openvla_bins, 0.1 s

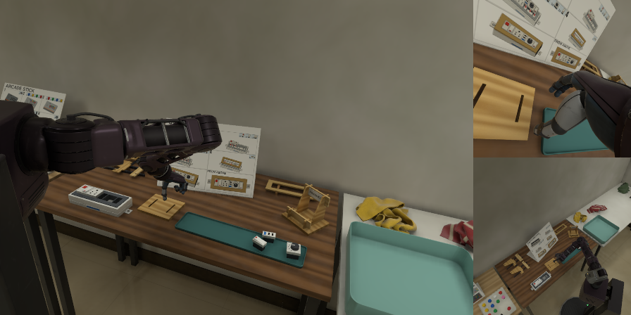R -231 135 1126, -8 90 44, 70 -26 66, 61, tips 13 3 104, 20 76 105, 5 76 105, -8 34 55, -18 33 50. Base. Camera 722, 7 -90 -44

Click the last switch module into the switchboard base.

147 132 122 127 144 135 193 128 128 128 128 128 128 128 128 128 128 128 128 128 128 128 128 128 128
